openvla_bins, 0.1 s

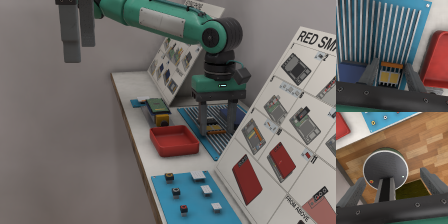R -125 -95 576, 0 94 33, 2 33 -94, 110. L 110 37 906, 0 94 33, -98 7 -20, 53. Camera 356, 0 -94 -33

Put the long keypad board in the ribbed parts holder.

128 128 128 128 128 128 255 128 126 128 128 128 128 122
